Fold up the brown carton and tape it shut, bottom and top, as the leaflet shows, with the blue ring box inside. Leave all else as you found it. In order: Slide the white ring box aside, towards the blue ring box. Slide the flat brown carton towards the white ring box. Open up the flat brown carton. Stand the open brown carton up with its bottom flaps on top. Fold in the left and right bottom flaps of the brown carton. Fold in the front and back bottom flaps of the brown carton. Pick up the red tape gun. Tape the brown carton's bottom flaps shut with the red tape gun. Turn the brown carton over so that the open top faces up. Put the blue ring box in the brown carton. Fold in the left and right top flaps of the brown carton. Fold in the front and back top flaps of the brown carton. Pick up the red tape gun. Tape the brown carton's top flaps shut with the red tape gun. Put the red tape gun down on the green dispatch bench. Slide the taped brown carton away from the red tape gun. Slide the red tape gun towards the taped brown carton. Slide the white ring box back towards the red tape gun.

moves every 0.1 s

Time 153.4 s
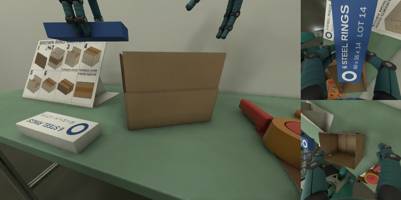C522 R545474343455589512587541527126t500425646i512574647m488574646e611429273 L463482329499600499502501600057t500537645i512463647m488463646e411443276 E492522

L551496499500494500500
L551496499501494499500
L552497500501494499500
L552496500500494500500
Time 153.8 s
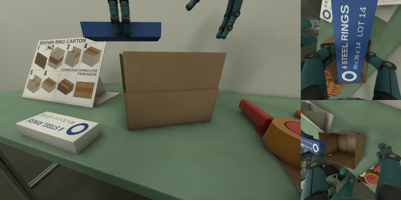C522 R545474343455589512587541527126t500425646i512574647m488574646e611429273 L486482329500600500493500600057t500537645i512463647m488463646e428442281 E492522

L551496499500494500500
L551496499501493500500
L551497500501493500500
L547496499500495500500
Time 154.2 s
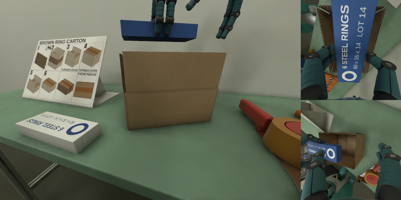C522 R545474343455589512587541527126t500425646i512574647m488574646e611429273 L509482329500600499483501598057t500537645i512463647m488463646e450441282 E492522

L529496499500497500500
L509496499
hold
hold
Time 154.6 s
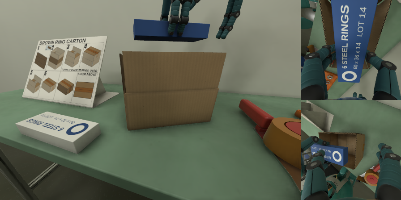C522 R545474343455588512587541527126t500425646i512574647m488574646e611429273 L513482329500600499481501598057t500537645i512463647m488463646e459441281 E492522

hold
hold
L501496499
L500496498
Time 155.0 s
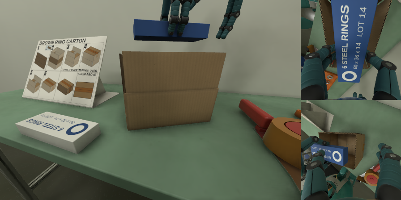C522 R545474343455588512587541527126t500425646i512574647m488574646e611429273 L514482328500600499481500598057t500537645i512463647m488463646e458441281 E492522

L500496498
hold
hold
L498516501500499500500
L495537502500497500500
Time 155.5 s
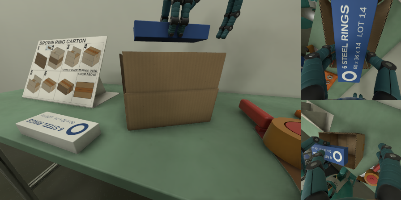C522 R545474343455588512587541527126t500425646i512574647m488574646e611429273 L513485329500600500480500598057t500537645i512463647m488463646e457443282 E492522

L495547502
L497543501
L500543499
L500544498
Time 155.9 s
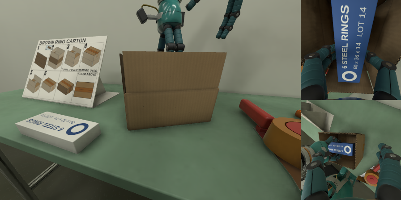C522 R545474343455588512587541527126t500425646i512574647m488574646e611429273 L512507329500600500478500598057t500537645i512463647m488463646e452454285 E492522

L501544498
L500543500
L500537500
L500530499
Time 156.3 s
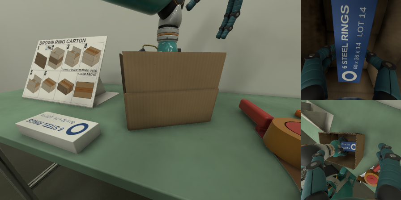C522 R545474343455588512587541527126t500425646i512574647m488574646e611429273 L512527329500600499478501598057t500537645i512463647m488463646e451465286 E492522

L500523499
L500517499
L500507499
L500499500
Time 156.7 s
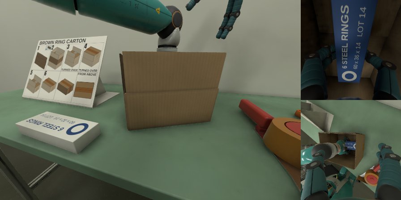C522 R545474343455588512587541527126t500425646i512574647m488574646e611429273 L512536329500600499478501598057t500537645i512463647m488463646e452470286 E492522

hold
hold
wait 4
L499496500
hold
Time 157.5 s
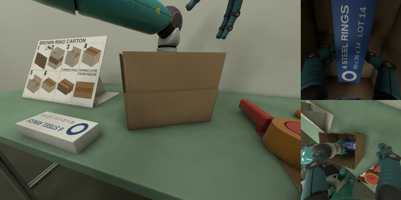C522 R545474343455588512587541527126t500425646i512574647m488574646e611429273 L512536329500600499478501598057t500537645i512463647m488463646e452470286 E492522

hold
hold
L500499499t500482496i500516497m500516497
Lt500500499i500501500m500501500
Lt500501500i500499500m500499500
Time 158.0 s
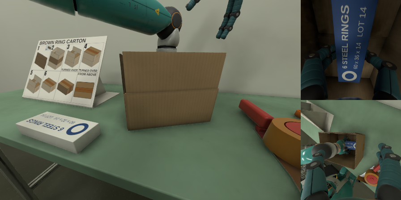C522 R545474343455588512587541527126t500425646i512574647m488574646e611429273 L512537329500600500478500598059t500539645i512463647m488462647e451470286 E492522

Lt500502500i500497500m500497500
L500499500t500502500i500496500m500496500
Lt500507500i500492500m500492500
Lt500510500i500491500m500491500
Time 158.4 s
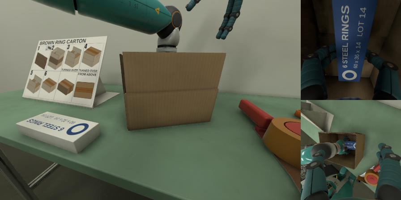C522 R545474343455588512587541527126t500425646i512574647m488574646e611430273 L512536329500600499478501598067t500542645i512458647m488458647e452470286 E492522

hold
Lt500504500
hold
hold
hold
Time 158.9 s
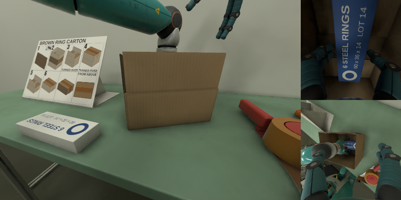C522 R545474343455588512587541527126t500425646i512574647m488574646e611430273 L512536329500600499478501598081t500550645i512451647m488451647e452470286 E492522

L500480500
L500461500
L500453500
L500455500
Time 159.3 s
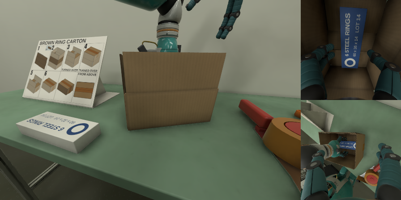C522 R545474343455588512587541527126t500425646i512574647m488574646e611429273 L512520329500600500478500598082t500550645i512451647m488451647e451462286 E492522

L500454501
L500454500
L501454500
L500455500
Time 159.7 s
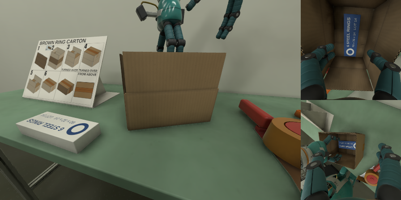C522 R545474343455588512587541527126t500425646i512574647m488574646e611429273 L512500329500600500478500598082t500550645i512451647m488451647e452452285 E492522

L500455500
L500458500
L501474500
hold
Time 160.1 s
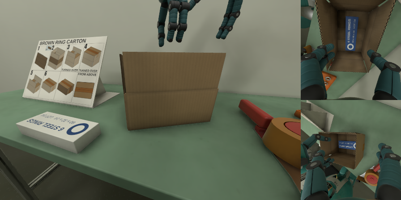C522 R545474343455588512587541527126t500425646i512574647m488574646e611429273 L512486329500600500478500598082t500550645i512451647m488451647e456443282 E492522

hold
hold
hold
hold
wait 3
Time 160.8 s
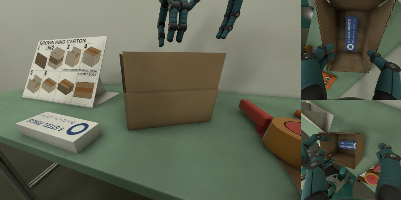C522 R545474343455588512587541527126t500425646i512574647m488574646e611429273 L512486329500600499478500598082t500550645i512451647m488451647e456443282 E492522

R497502500 L484500494501500495500t500493500i500505500m500505500
R494505500500499500500 L469499488502500491500
R490506500 L459498485503500488500i500505500m500505500
R490506500e496497502 L454498481503500486500i500505500m500505500
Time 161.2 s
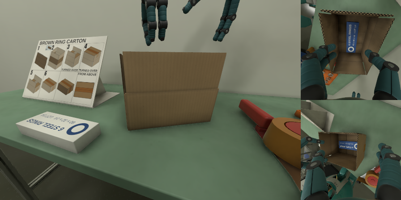C522 R542476343455588511587541528126t500425646i512574647m488574646e611430274 L499486324514599504478499598070t500544645i512456647m488456647e434444283 E492522

R491508499 L451498478502500485500t500496500i500505500m500505500
R490507499500499500500 L450498478502500485500t500496500i500505500m500505500
R490509500 L451502480503500484500t500495500i500505500m500505500
R490508500 L455509483503500482500t500495500i500505500m500505500
